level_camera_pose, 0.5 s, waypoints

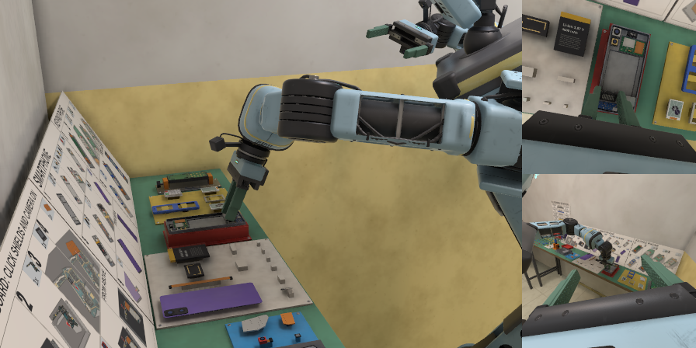R 308 140 1524, -75 7 -65, -63 -37 69, 110. L -85 449 1222, -40 91 -10, -24 0 97, 29. Base. Camera 501, -1 29 96, 100 4 0
R577535631425507435437463569110 L479612555460591490476500597029 B500500500

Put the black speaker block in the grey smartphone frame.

L479613555460591490476500597028
